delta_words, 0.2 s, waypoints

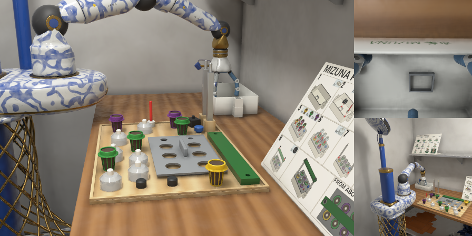R 173 338 1523, 1 100 0, 39 -1 92, 123, tips 0 -69 146, 60 35 147, -60 35 146. Base. Camera 394, 0 28 96, 100 0 0

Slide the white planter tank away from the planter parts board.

R left 11 down 1 near 4 tipaway 0 close 1t500500500i500500499m500501500 B500500500
